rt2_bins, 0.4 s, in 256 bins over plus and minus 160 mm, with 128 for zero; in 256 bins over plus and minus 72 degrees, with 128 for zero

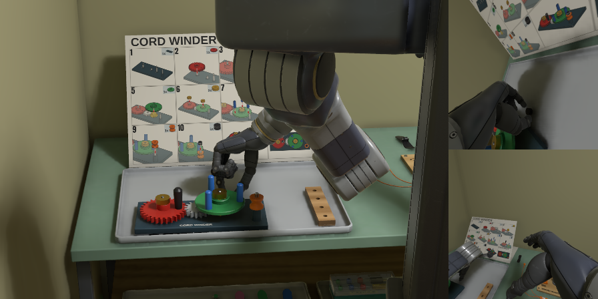R 567 -13 1089, 16 68 -72, 92 15 35, 96, tips 15 -12 123, 21 106 124, 4 106 125, -13 107 122, -28 104 102. L 558 347 825, -31 16 -94, -39 -92 -3, 9, tips 15 -30 124, 16 -64 125, 6 -44 74, -10 -40 65, -21 -39 59. Base. Camera -781 150 1499, 91 14 -40, 15 -99 -1

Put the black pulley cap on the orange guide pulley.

0 128 128 128 128 128 128 0 128 128 128 128 128 128 128 128 128 128 128 128 128 128 128 128 128 124 128 128 128 255 127 127 129 127 130 129 128 128 130 128 128 129 128 128 130 128 128 128
